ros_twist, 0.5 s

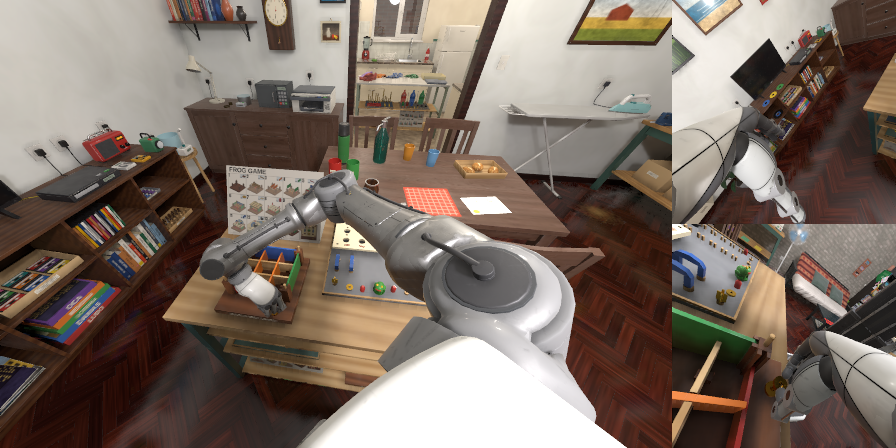R 502 -136 60, 0 2 -100, -94 -33 -1, 7, tips 17 34 122, 18 67 123, 7 47 71, -11 40 67. L 353 420 492, -1 0 -100, -97 -26 1, 104, tips 9 10 133, 25 -112 135, 6 -113 135, -11 -113 131. Base. Head -42 42. Camera 116 -54 719, 55 -50 -67, -67 -74 0

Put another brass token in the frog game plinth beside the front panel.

right_twist: {linear: {x: 0.000, y: 0.000, z: -0.034}, angular: {x: 0.00, y: 0.00, z: 0.00}}
right_gripper: {position: 0.000}
right_thumb: {thumb_x: 0.000, thumb_y: 0.000, thumb_z: 0.000}
right_index: {index_x: 0.000, index_y: 0.000, index_z: 0.000}
right_middle: {middle_x: 0.000, middle_y: 0.000, middle_z: 0.000}
right_ring: {ring_x: 0.000, ring_y: -0.002, ring_z: 0.002}
left_twist: {linear: {x: 0.000, y: 0.000, z: 0.000}, angular: {x: 0.00, y: 0.00, z: 0.00}}
left_gripper: {position: 0.104}
left_thumb: {thumb_x: 0.000, thumb_y: 0.000, thumb_z: 0.000}
left_index: {index_x: 0.000, index_y: 0.000, index_z: 0.000}
left_middle: {middle_x: 0.000, middle_y: 0.000, middle_z: 0.000}
left_ring: {ring_x: 0.000, ring_y: 0.000, ring_z: 0.000}
cmd_vel: {linear: {x: 0.000, y: 0.000}, angular: {z: 0.000}}
head: {pan: 0.00, tilt: 0.00}
